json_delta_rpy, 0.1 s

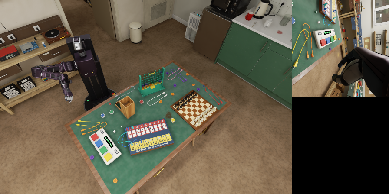R 514 -204 316, 31 -48 -82, 84 54 0, 12, tips 13 22 104, 13 57 105, 5 37 62, -8 34 55, -18 33 50. Base. Camera 1482 153 1472, -55 20 -81, 33 94 0

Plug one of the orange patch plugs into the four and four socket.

{"arm": {"position": {"x": 0.6, "y": 1.5, "z": 0.0}}, "base": {"forward": 9.6, "left": 14.4, "turn_left": -0.6}}
